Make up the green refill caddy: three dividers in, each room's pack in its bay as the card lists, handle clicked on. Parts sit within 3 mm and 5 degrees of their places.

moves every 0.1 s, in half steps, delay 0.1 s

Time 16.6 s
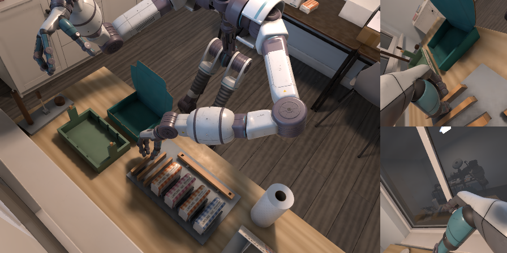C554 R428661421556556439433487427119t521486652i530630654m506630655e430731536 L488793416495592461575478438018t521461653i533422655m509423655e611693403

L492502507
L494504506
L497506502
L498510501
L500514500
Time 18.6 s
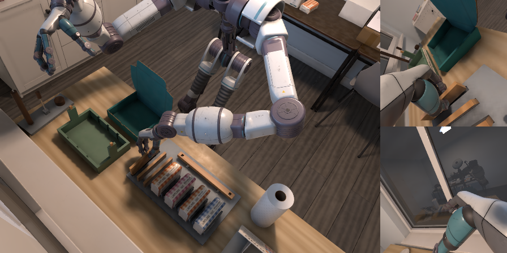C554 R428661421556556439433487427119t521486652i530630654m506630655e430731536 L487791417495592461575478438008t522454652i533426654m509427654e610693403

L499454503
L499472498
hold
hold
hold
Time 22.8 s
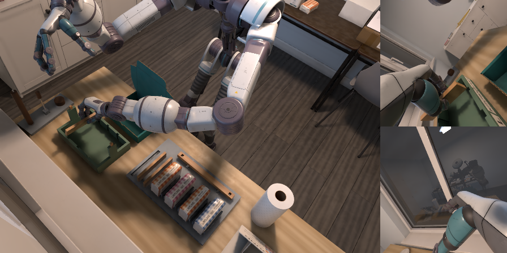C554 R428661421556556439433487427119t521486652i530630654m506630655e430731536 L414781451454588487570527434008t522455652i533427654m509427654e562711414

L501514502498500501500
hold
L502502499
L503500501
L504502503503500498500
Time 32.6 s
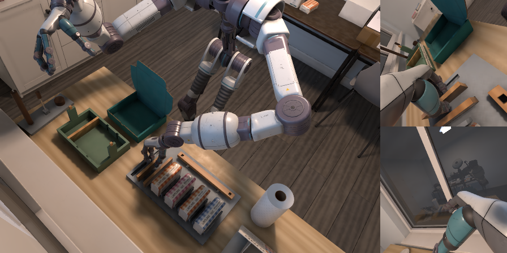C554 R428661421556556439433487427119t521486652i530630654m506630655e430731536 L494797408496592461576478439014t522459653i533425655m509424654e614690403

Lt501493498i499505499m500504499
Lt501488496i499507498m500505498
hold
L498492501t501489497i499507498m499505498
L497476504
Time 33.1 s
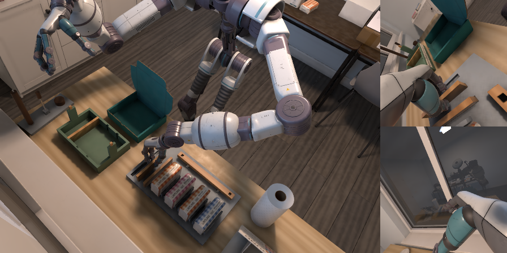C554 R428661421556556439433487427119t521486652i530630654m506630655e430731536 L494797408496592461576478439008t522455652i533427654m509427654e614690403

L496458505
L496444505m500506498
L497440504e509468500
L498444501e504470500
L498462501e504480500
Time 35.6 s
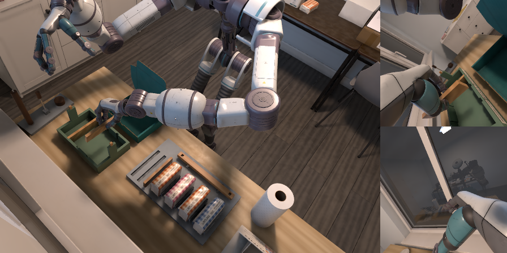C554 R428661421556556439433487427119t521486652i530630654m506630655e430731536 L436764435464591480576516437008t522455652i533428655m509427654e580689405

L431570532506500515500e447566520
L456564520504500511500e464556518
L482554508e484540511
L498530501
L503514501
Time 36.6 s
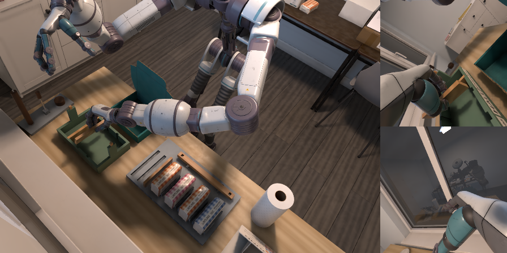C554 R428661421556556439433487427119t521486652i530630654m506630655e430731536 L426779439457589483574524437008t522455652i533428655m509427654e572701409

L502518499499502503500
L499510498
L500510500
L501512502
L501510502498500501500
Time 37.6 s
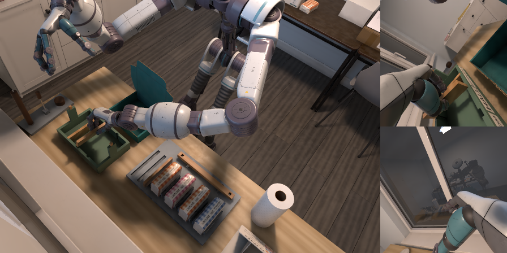C554 R428661421556556439433487427119t521486652i530630654m506630655e430731536 L426784439456588483574525437008t521455652i533428654m509427654e573705409

L497506499508502493500
L497506499508500493500
L502504499
L502500499t502490497m499506497
L503498498496500497500
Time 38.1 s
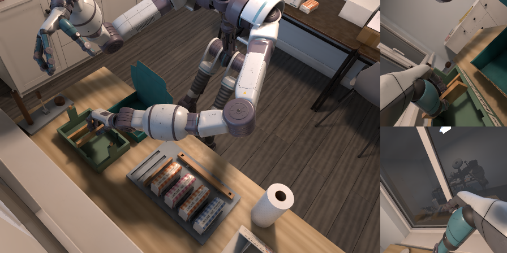C554 R428661421556556439433487427119t521486652i530630654m506630655e430731536 L426785439460591488575525439008t521455652i533428654m509427654e571707410

L502500499494500494500
L498500501489500488500e466452501
L493502504483500482500
L490506508478500478500
L489510509480500477500
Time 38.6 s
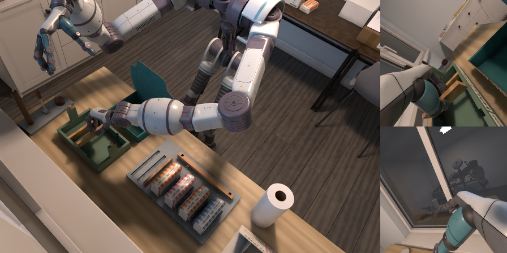C554 R428661421556556439433487427119t521486652i530630654m506630655e430731536 L425786439471593478577509436008t521456652i533428654m509428653e562696411

L491514505486500483500
L494514501490500490500
L497508499
hold
hold
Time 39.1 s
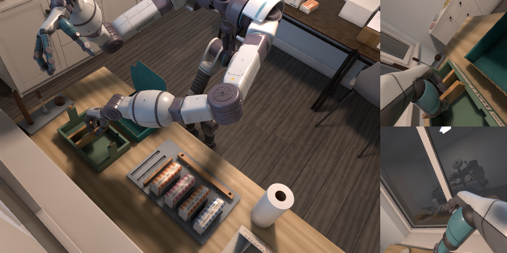C554 R428661421556556439433487427119t521486652i530630654m506630655e430731536 L424788440479593471577497436008t522456652i533428654m509428653e555693413

hold
L500500500
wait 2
L498506501498500497500e487492505
L497512504498500492500
L498520501
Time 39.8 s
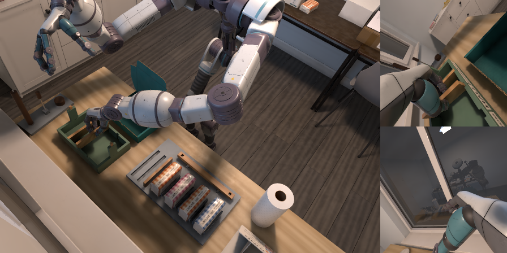C554 R428661421556556439433487427119t521486652i530630654m506630655e430731536 L424789440480594471577497436008t522456652i533428654m509428653e554692414

L500526500
L502526499
L501520502
L500514500
L500510500t501492498i499505498m500504498
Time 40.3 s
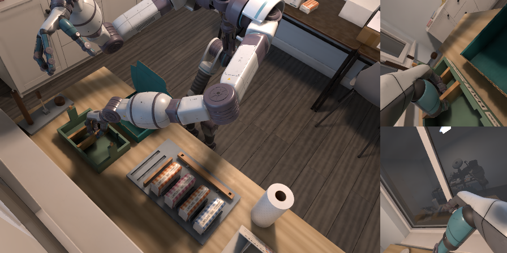C554 R428661421556556439433487427119t521486652i530630654m506630655e430731536 L424795440482594471577494436008t522456652i533428654m509428653e552696415

L500506500t500497499i500502499m500501499
Lt500501500i500499500m500499500
hold
Li500499500m500499500
Lt500501500i500499500m500499500
Lt500503500i500497500m500497500
Lt500504500i500496500m500497500
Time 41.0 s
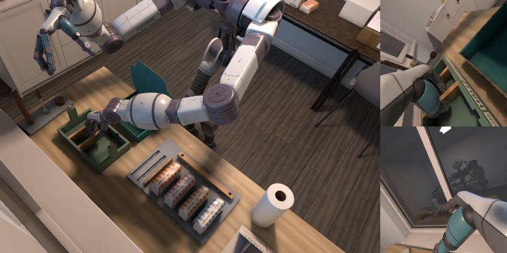C554 R428661421556556439433487427119t521486652i530630654m506630655e430731536 L424796440482594470577494436012t521458653i534426654m509426653e552696415

Lt500503500
Lm500498500
L500498500t500501500i500499500m500498501
L500484500i500499500
L500468500e502476495
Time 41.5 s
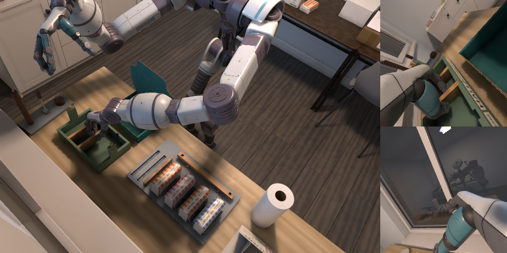C554 R428661421556556439433487427119t521486652i530630654m506630655e430731536 L424796440482594470577494436019t521461653i534422654m509422654e552696415

L500458500
L500464500t500501500
L500478500
hold
L500500500
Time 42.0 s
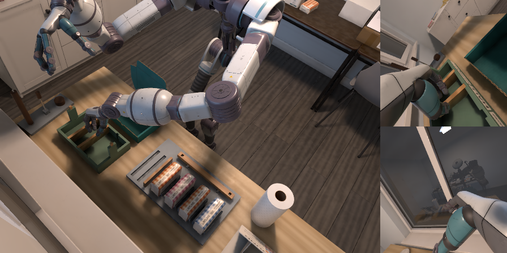C554 R428661421556556439433487427119t521486652i530630654m506630655e430731536 L424788440482594470577494436021t521462653i534421654m509422654e553691414

hold
hold
hold
L510486494499500498500t500501500
L524470486t501497500i500502500m500502500
L548456475496500497500t500500501i500501500m500501500e543458478
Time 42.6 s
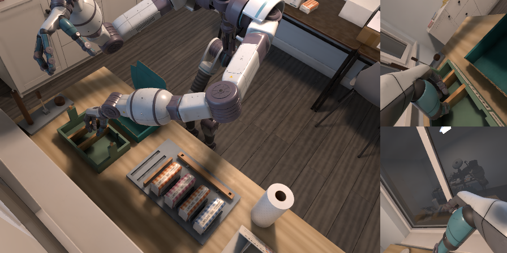C554 R428661421556556439433487427119t521486652i530630654m506630655e430731536 L425787440483594470577494436021t521463653i534421654m509422654e553690414

L568456466494500494500t501499500e557452475
L579450461493500492500t501494499i500504499m500504499e568450474
L582452459495500491500t500499500i500501500m501500500e570454474
L586456457495500491500m500499500e576458476
L589462455495500491500i500498501e578462480
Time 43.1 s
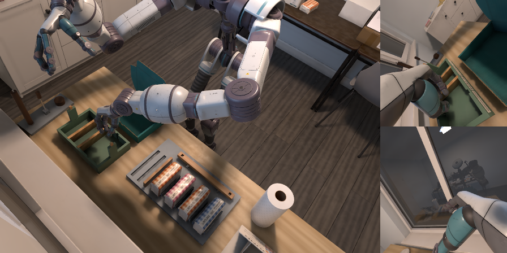C554 R428661421556556439433487427119t521486652i530630654m506630655e430731536 L442775432486593466576488436013t522458653i534425654m509425654e569679407

L591472454494500490500e580468483
L594482455494500490500t500501500e579476486
L596494454494498490500e578482488
L596506454494498490500e577488491
L594518455494500490500e577494494
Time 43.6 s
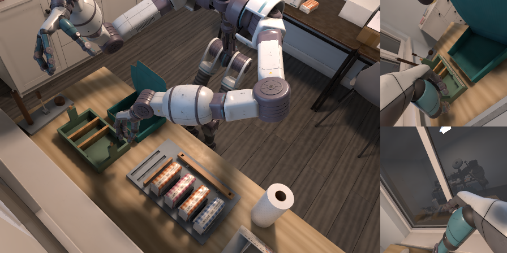C554 R428661421556556439433487427119t521486652i530630654m506630655e430731536 L468769419494592460575478438018t521461653i534423655m509422654e594671403

L594528455494500490500e573502496
L592538456495500491500e568506499
L589542458495498491500e562510500
L583542460495498491500e554510502
L576542464495500491500e549512502
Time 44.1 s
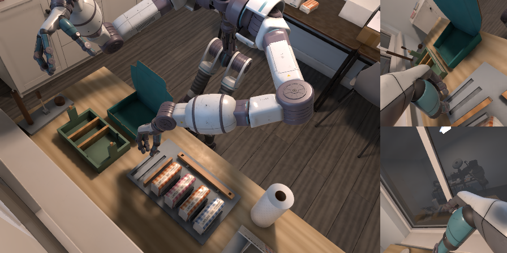C554 R428660421556556439433487427119t521486652i530630654m506630655e430731536 L490776409500590456574471439018t521461653i534423655m509422654e609672403

L559532470496500493500e540508503
L542524481e529508502
L522512490
L508504498499500498500
L500500500
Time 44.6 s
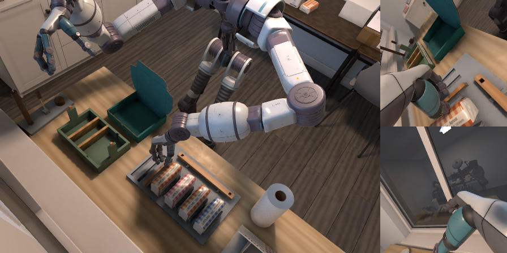C554 R428661421556556439433487427119t521486652i530630654m506630655e430731536 L504783402504589454572466440018t521461653i534423655m509422654e618675403

hold
hold
hold
L496514497
L491528496
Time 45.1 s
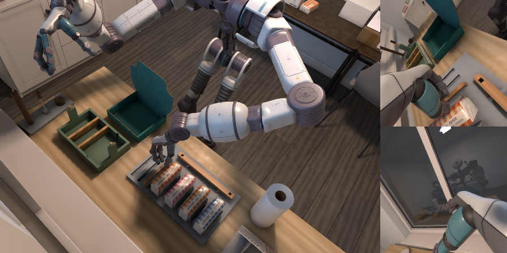C554 R428661421556556439433487427119t521486652i530630654m506630655e430731536 L504784402504589454572465440018t521461653i534423655m509422654e618675403

L489538497
L491536496498498501500
L494532497
L497524499
L496514505501500502500
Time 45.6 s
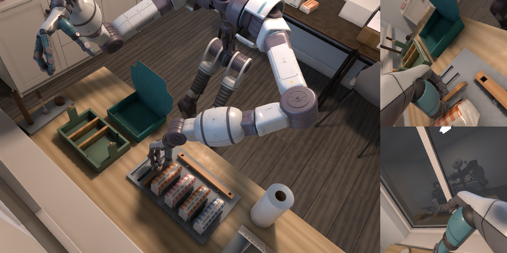C554 R428661421556556439433487427119t521486652i530630654m506630655e430731536 L502793401505588453573465441018t521461653i534423655m509422654e614680403

L492504507502500503500e493500499
L490500508505500504500
L492502507505500504500
L497506502505500504500
L500512500504500507500
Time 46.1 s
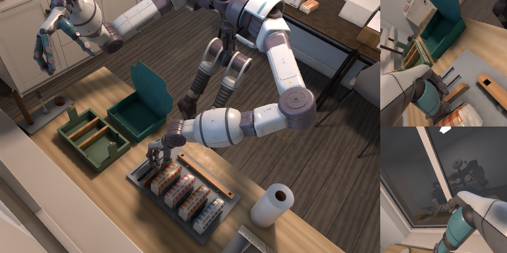C554 R428661421556556439433487427119t521486652i530630654m506630655e430731536 L500794403502590456574469440019t521461653i534423655m509422654e613680403

L503514498507500508500
L505514497507500508500t500498500i500503500m500501500
L504506495t500499500i500502500m501500500
L504504495t501497499i500503499m500502499
L504500495t501493498i499505498m500505498
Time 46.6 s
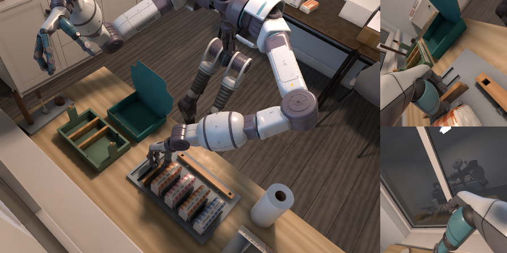C554 R428661421556556439433487427119t521486652i530630654m506630655e430731536 L501796403498591459575475439014t521458653i534425655m509423654e616683403

Lt502489497i499507498m499507498
Lt501492498i499505498m500504499
L500500500
Lt501492498i499506498m500503499
L498498501
L497486502
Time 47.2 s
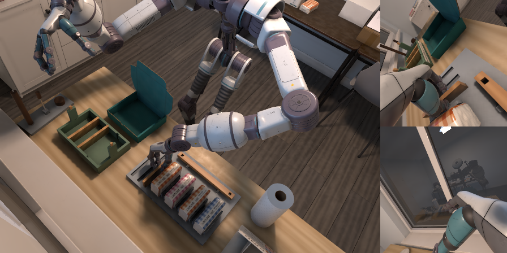C554 R428661421556556439433487427119t521486652i530630654m506630655e430731536 L501796402498591459575475439008t522455652i533426654m509426653e617683403

L496470505t501491497m500504498
L494450506m499505498e507474501
L496438505i499506498e510468501
L497440502i499507498e510470501
L498454501e510480501
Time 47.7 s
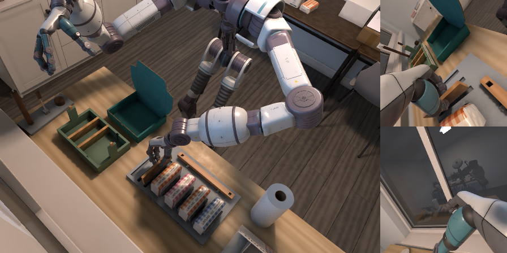C554 R428661421556556439433487427119t521486652i530630654m506630655e430731536 L500785403497591459575475439008t521455652i533427654m508426653e618678403

L500474500e507490501
Le503496501
hold
hold
hold
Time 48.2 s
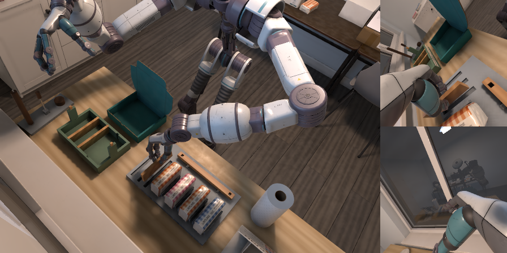C554 R428661421556556439433487427119t521486652i530630654m506630655e430731536 L500780403498591459575475439008t521455652i533427654m508426653e620676403

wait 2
L484488509
L464474518498500501500
L438458528e445476496
L423450534496500500500e427470497
L414442539496500500500e424466499
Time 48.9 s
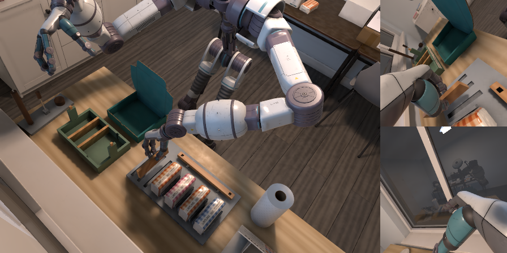C554 R428661421556556439433487427119t521486652i530630654m506630655e430731536 L493776406497591459575475439008t521455652i533427654m508426653e614674403

L414440539496500500500e421468503
L414438539496500500500e419466506
L413440542496500500500e418468509
L411446542496500500500e416468513
L408452540494500501500e413472516
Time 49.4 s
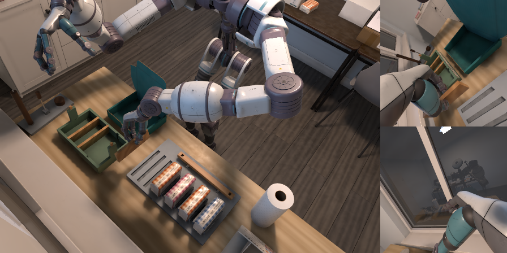C554 R428661421556556439433487427119t521486652i530630654m506630655e430731536 L471761416498589455575472440008t521455652i533427654m508426653e593665404

L403472543e406484520
L404504545495500503500e401500523
L414542539e403522524
L426570532496500500500e412538524
L441586526496500500500e423550522
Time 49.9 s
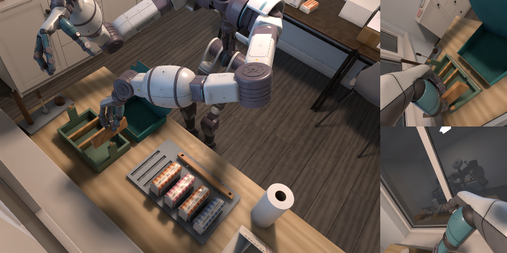C554 R428661421556556439433487427119t521486652i530630654m506630655e430731536 L446758426497588452576470442008t521455652i533427654m508426653e568663409

L453586522e440550520
L472572511497502504500e461544512
L489554504e482532505
L500534500
L502510499
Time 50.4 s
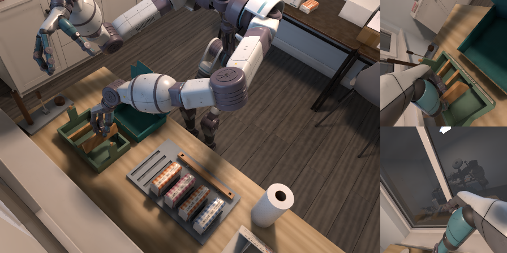C554 R428661421556556439433487427119t521486652i530630654m506630655e430731536 L436777431498587450575469442008t521455652i533427654m508426653e554674413

hold
hold
hold
hold
hold
L501506502
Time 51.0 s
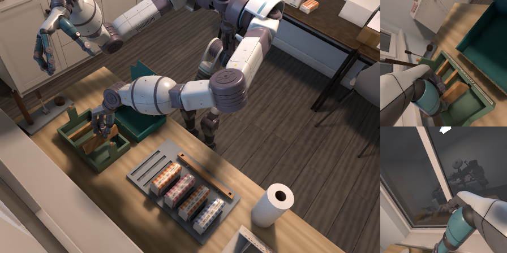C554 R428661421556556439433487427119t521486652i530630654m506630655e430731536 L436778431497587450575469442008t521455652i533427654m508426653e554675413

L499512503t500490497i499506498m500505498
L499514503
L500510500
L500510500
L501512502499500503500
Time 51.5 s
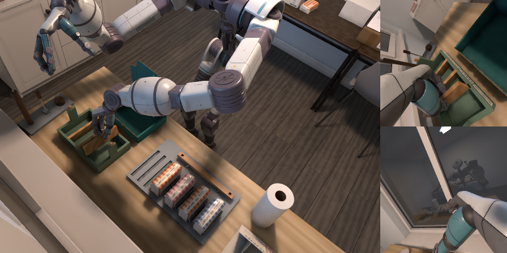C554 R428661421556556439433487427119t521486652i530630654m506630655e430731536 L436781431497587450575469442008t521455652i533427654m509426653e553677413

L501510502
L503504501
L501500502
L502502503501500497500
L501504502506500494500
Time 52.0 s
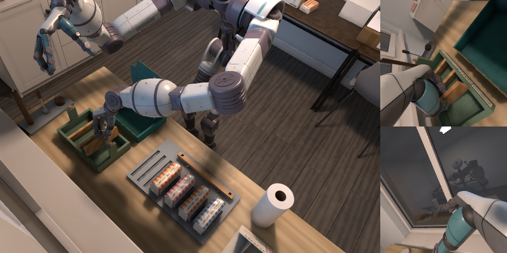C554 R428661421556556439433487427119t521486652i530630654m506630655e430731536 L436782431496586450576470442008t521455652i533427654m509426654e554678413

L499506498510500492500
L498508497510500492500
L499506498508500493500
L498504501e493500504
hold
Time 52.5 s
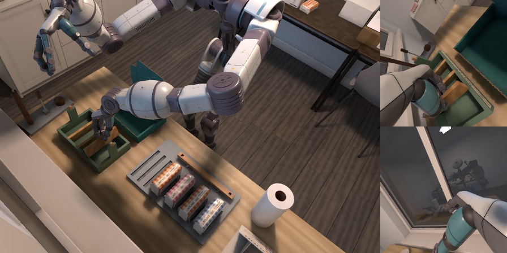C554 R428661421556556439433487427119t521486652i530630654m506630655e430731536 L435784431500589455574470440008t520455652i533427654m509426653e552680414

L498502501502500503500t503491498
L500502500506500506500
L505500497511500515500
L510502492515500519500
L515506489519500522500t503489497i499505499m500506498
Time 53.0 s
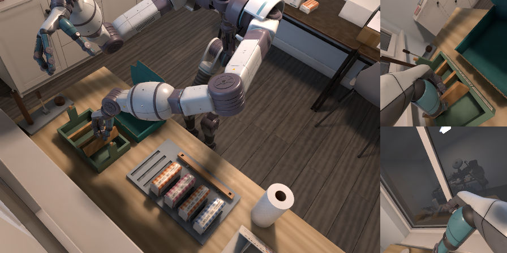C554 R428661421556556439433487427119t521486652i530630654m506630655e430731536 L435784431496591459575475439008t520455652i533428654m509426654e555681412

L515508489519500522500
L513514490514500517500
L510520492509500511500e530526492
L504518495506500506500e514514497
hold
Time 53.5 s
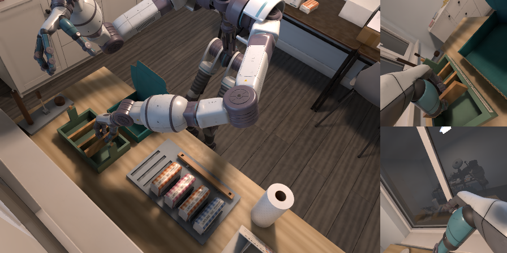C554 R428661421556556439433487427119t521486652i530630654m506630655e430731536 L437785429482594470578495437007t520455652i533428654m509426654e568689408

hold
hold
hold
hold
L501488502
L501474502t504489496m499506497
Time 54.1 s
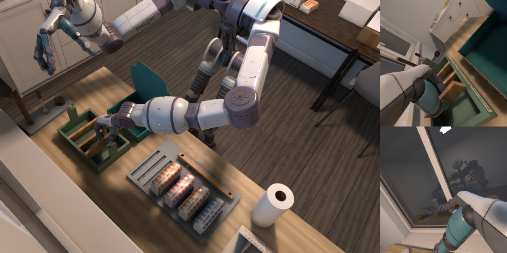C554 R428661421556556439433487427119t521486652i530630654m506630655e430731536 L438786429481594472578497437007t520455652i533428654m509427654e569690408

L498464501497500499500
L498470501495500498500
L499482503490500499500
L497494504488500500500
L498500505487500498500e484478504
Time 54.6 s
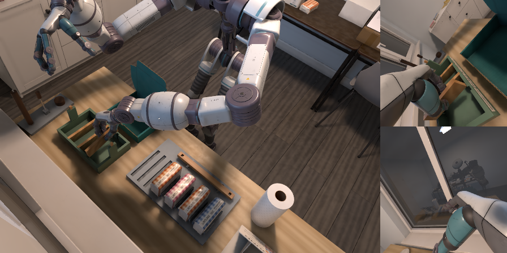C554 R428661421556556439433487427119t521486652i530630654m506630655e430731536 L437780429481593468578494437007t521455652i533427655m508427653e569685408

L498500505487500498500
L498500505487500498500
L500504504487500498500
L497502504486500499500
L497500504486500499500
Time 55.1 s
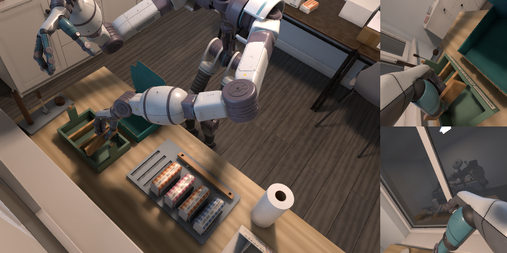C554 R428661421556556439433487427119t521486652i530630654m506630655e430731536 L437780430483589458578486438007t521455652i533427655m508427653e565682409

L498500505487500498500
L498502505487500498500
L499502503487500498500
L499502503487500498500
L499500503
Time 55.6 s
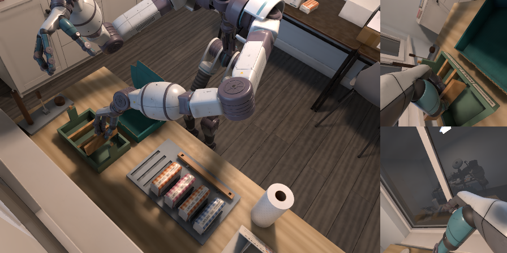C554 R428661421556556439433487427119t521486652i530630654m506630655e430731536 L437781431484584448577478440007t521455652i533427655m508427653e561681410

hold
hold
hold
hold
L500500500500502500500e498492501
L500500500502506499500
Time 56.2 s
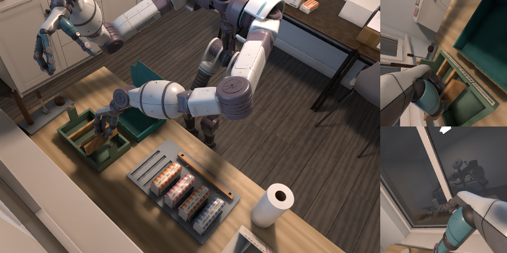C554 R428661421556556439433487427119t521486652i530630654m506630655e430731536 L437781431485582446577475441007t521455652i533427655m508427653e560681410

L500500500503508498500
L501502502503506498500
L502502499503506498500
L500502500503506498500
L500504500
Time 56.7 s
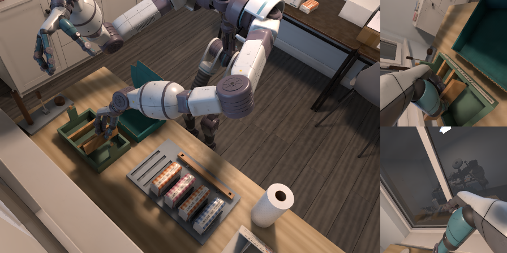C554 R428661421556556439433487427119t521486652i530630654m506630655e430731536 L437781431483584449573476436007t521455652i533427655m508427653e560679410

L501506502
L502510499
L500512500499500503500
L501510502
Lt502490497i499506498m500505498
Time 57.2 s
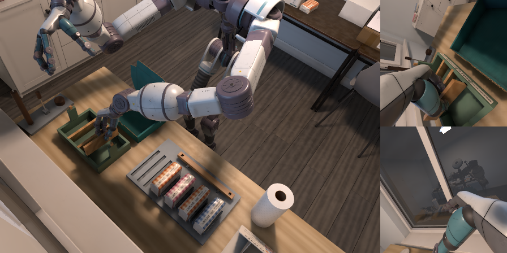C554 R428661421556556439433487427119t521486652i530630654m506630655e430731536 L437783431482584449573476435007t521455652i533427655m508427653e560680410

L501500502
L502502503503500496500
L501506502506500494500
L500506500510500492500e487490505
L499508498510500492500
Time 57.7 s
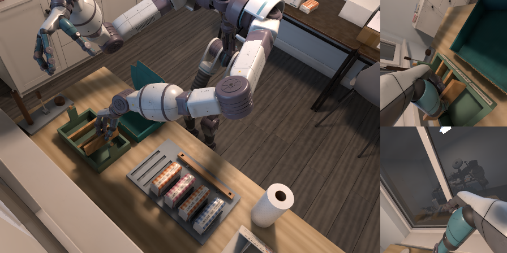C554 R428661421556556439433487427119t521486652i530630654m506630655e430731536 L437784432484586451572476435008t521455652i533427655m509427653e560680411

L498502497506500494500
L497502499
L498500501502500499500
L497500502504500503500
L498498501506500506500
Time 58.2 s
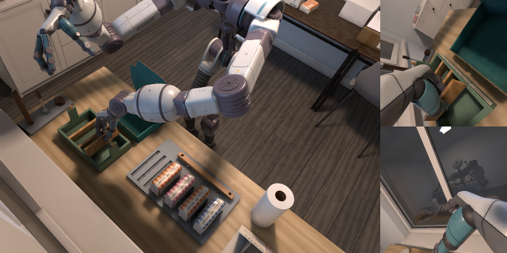C554 R428661421556556439433487427119t521486652i530630654m506630655e430731536 L437785432487588455571477434008t521455652i533427655m509427653e558680411

L503500498511500515500
L508502493516500521500
L512506489517500523500
L513508490519500522500e553532484
L508512493514500517500
